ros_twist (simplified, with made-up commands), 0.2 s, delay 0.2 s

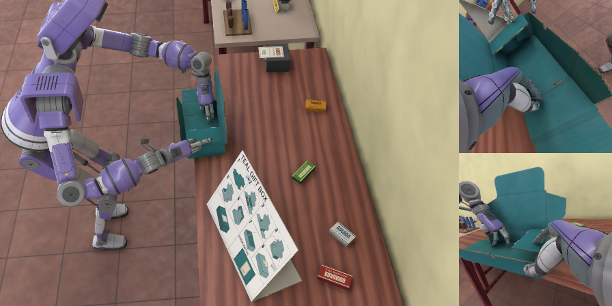R 485 -150 864, 17 69 -70, 95 7 30, 89, tips 19 15 125, 21 85 128, 4 153 102, -12 100 122. L 568 104 810, 1 25 -97, -8 96 25, 26, tips 11 -44 123, 22 -55 124, 4 -115 122, -13 -107 121. Base. Camera 593 -1410 2399, 3 62 -79, 100 -8 -2

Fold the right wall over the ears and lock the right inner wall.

right_twist: {linear: {x: -0.004, y: -0.012, z: 0.018}, angular: {x: 0.49, y: -0.30, z: 0.14}}
right_gripper: {position: 0.074}
right_thumb: {thumb_x: 0.000, thumb_y: 0.000, thumb_z: 0.000}
right_index: {index_x: 0.000, index_y: 0.000, index_z: 0.000}
right_middle: {middle_x: 0.000, middle_y: 0.000, middle_z: 0.000}
right_ring: {ring_x: 0.000, ring_y: 0.000, ring_z: 0.000}
left_twist: {linear: {x: 0.000, y: 0.000, z: 0.000}, angular: {x: 0.00, y: 0.00, z: 0.00}}
left_gripper: {position: 0.011}
left_thumb: {thumb_x: 0.000, thumb_y: 0.000, thumb_z: 0.000}
left_index: {index_x: 0.000, index_y: 0.000, index_z: 0.000}
left_middle: {middle_x: 0.000, middle_y: 0.000, middle_z: 0.000}
left_ring: {ring_x: 0.000, ring_y: 0.000, ring_z: 0.000}
cmd_vel: {linear: {x: 0.000, y: 0.000}, angular: {z: 0.00}}
